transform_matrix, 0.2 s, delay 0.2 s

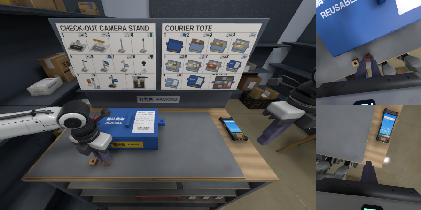R 378 -383 166, 0 0 -100, 10 -99 0, 0. L 364 223 50, 0 0 -100, -26 -97 0, 16. Base. Head 0 38. Camera 156 0 504, 79 0 -62, 0 -100 0
right matrix: 0.995 0.100 0.002 0.378 0.100 -0.995 0.000 -0.383 0.002 0.000 -1.000 0.166; gripper: 0.000
left matrix: 0.966 -0.259 0.002 0.364 -0.259 -0.966 -0.001 0.223 0.002 0.000 -1.000 0.050; gripper: 0.016
base: 0.000 0.000 0.000
head: 0.001 0.665

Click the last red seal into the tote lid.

left matrix: 0.966 -0.259 0.003 0.365 -0.259 -0.966 -0.001 0.222 0.003 0.000 -1.000 0.077; gripper: 0.000
